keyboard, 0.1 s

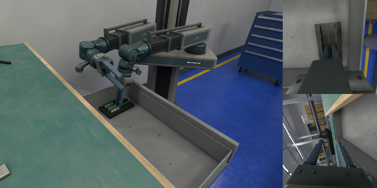R -62 303 555, 66 20 -72, 7 94 32, 50. L -82 488 688, -16 97 -15, -69 0 72, 12. Camera 1229, 3 54 84, 100 -5 0

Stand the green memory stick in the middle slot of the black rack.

L> z2
